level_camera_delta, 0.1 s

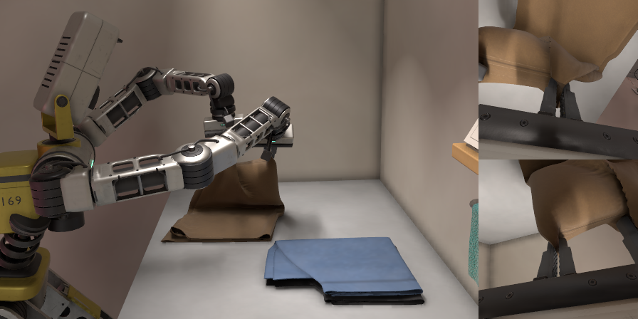R 70 391 1601, -5 69 73, -100 -4 -2, 5. L -45 403 1613, 7 99 10, -100 6 4, 8. Base. Camera 1350, -1 24 97, 100 4 0

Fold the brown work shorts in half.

R499506482504500500499 L497506484507499500497 B500500500
